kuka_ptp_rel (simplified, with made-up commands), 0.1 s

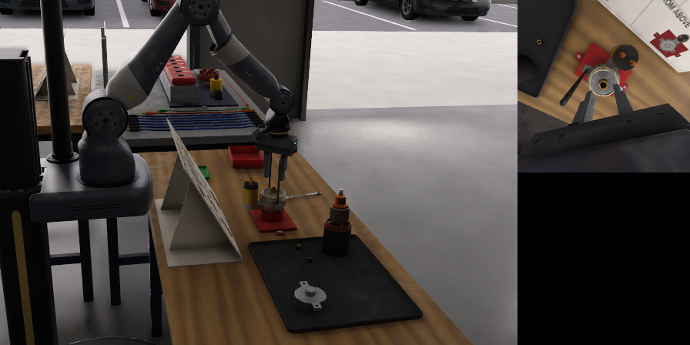R joints 0 45 87 0 48 -50, 526 0 147, -1 0 -100, -77 64 1, 36. Torso joints 587. Base. Camera 40 -1538 783, 26 90 -36, 97 -26 4

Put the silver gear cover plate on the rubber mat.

PTP_REL {A1 0.13, A2 1.38, A3 0.17, A4 0.00, A5 -1.54, A6 -0.14}
